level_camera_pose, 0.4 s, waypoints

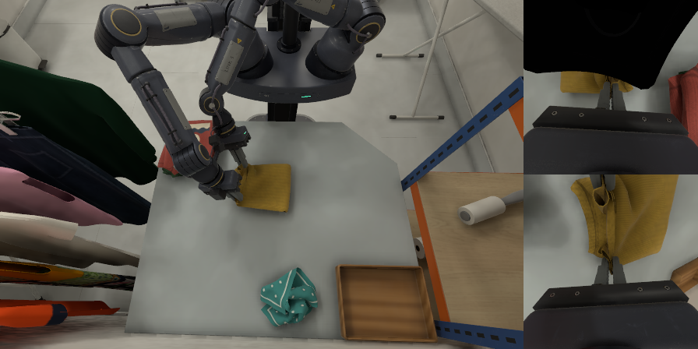R -88 769 285, 41 91 -10, 90 -42 -8, 7. L -74 772 401, 34 81 -47, -90 43 8, 3. Base. Camera 817, -2 91 42, 100 2 0
R478692321541591490590458492007 L481693350534581453410543508003 B500500500

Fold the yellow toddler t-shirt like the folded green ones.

R478693321541590490590458492008 L481693350534582453410543508000
